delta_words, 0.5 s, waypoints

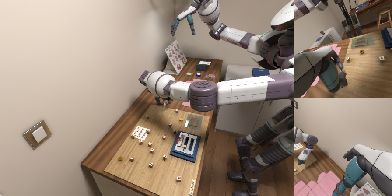R 239 269 1205, 0 100 0, -98 0 18, 119, tips 21 -14 152, 30 130 154, 6 130 155. L 74 702 944, 0 100 0, -98 -1 -18, 3, tips 24 -41 133, 27 -73 136, 9 -54 83. Base. Camera 1644, -5 56 83, 100 8 0

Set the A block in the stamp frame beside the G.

R near 2 tipaway 0 L right 25 up 14 near 105 tipaway 1 ccw 45 tipright 1 close 3t501492497i501507497m500499496 B500500500
